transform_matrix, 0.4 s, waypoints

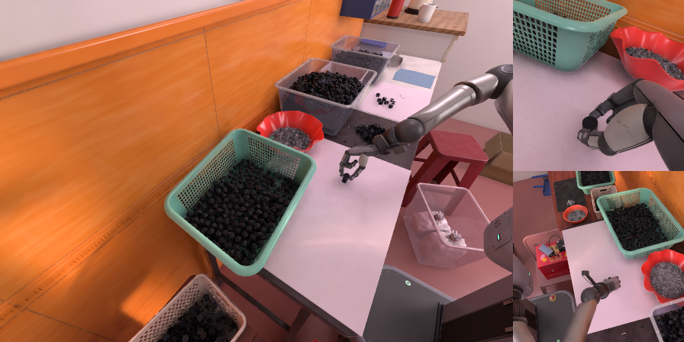R 455 -63 43, 0 56 -83, 100 1 0, 7, tips 13 24 104, 13 52 106, 6 36 59, -8 34 53. Camera 410 498 556, 40 -58 -71, -82 -57 0
matrix: -0.007 1.000 -0.002 0.455 0.832 0.007 0.555 -0.063 0.555 0.002 -0.832 0.043; gripper: 0.007; thumb: 0.013 0.024 0.104; index: 0.013 0.052 0.106; middle: 0.006 0.036 0.059; ring: -0.008 0.034 0.053

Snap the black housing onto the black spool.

matrix: -0.004 1.000 -0.006 0.456 0.731 0.007 0.682 -0.077 0.682 -0.001 -0.731 0.036; gripper: 0.000; thumb: 0.013 0.027 0.104; index: 0.013 0.050 0.105; middle: 0.006 0.036 0.060
